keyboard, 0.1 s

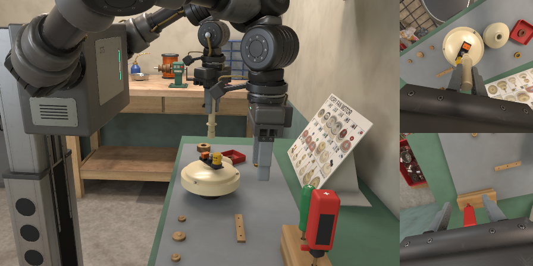R 115 252 573, 0 100 0, 4 0 100, 64. L 39 249 971, 0 100 1, 69 0 72, 18. Base. Camera 539, 1 32 95, 100 -2 0

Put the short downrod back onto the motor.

L> r1 s4 x10
